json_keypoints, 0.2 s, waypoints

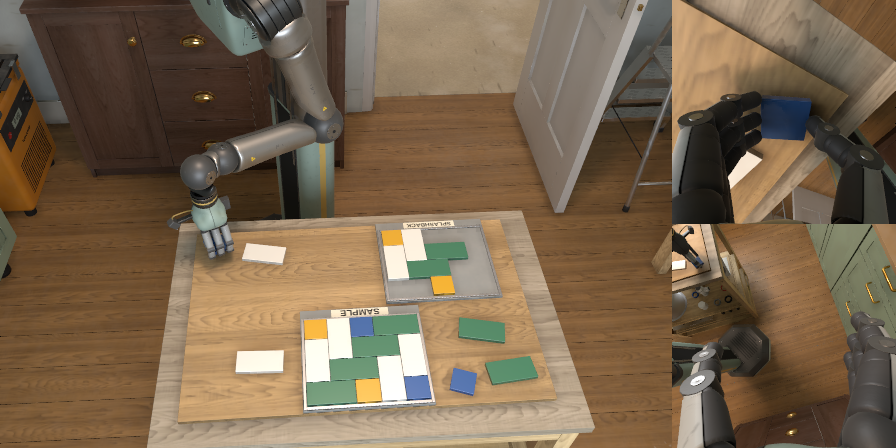R 317 -376 1332, 40 46 -80, 74 -67 -1, 126, tips 0 -75 145, 23 74 147, 0 74 147, -23 74 147. L 315 318 878, 0 2 -100, -9 -100 -2, 45, tips 0 32 145, 23 -31 146, 0 -31 146, -23 -31 146. Base. Camera 597 1315 2063, -36 -56 -75, -84 54 0
{"right": {"points": [269.3, -430.3, 1427.5, 262.6, -326.9, 1332.6, 371.3, -424.5, 1331.1], "thumb": [0.0, -75.3, 145.1], "index": [23.0, 73.6, 146.7], "middle": [0.0, 73.6, 146.7], "ring": [-23.0, 73.6, 146.7]}, "left": {"points": [315.5, 314.9, 998.1, 311.9, 285.2, 877.4, 318.1, 350.0, 878.8], "thumb": [0.0, 32.1, 144.6], "index": [23.0, -30.7, 146.5], "middle": [0.0, -30.7, 146.4], "ring": [-23.0, -30.6, 146.4]}, "base": [0.0, 0.0, 0.000]}

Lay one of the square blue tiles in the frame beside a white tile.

{"right": {"points": [269.1, -430.6, 1427.4, 262.5, -327.3, 1332.4, 371.3, -424.8, 1331.1]}, "left": {"points": [313.3, 325.9, 1018.2, 317.3, 305.9, 897.3, 319.1, 356.0, 899.5], "thumb": [0.0, 20.3, 142.2], "index": [23.0, -25.1, 145.4], "middle": [0.0, -25.0, 145.3], "ring": [-23.0, -25.0, 145.4]}}
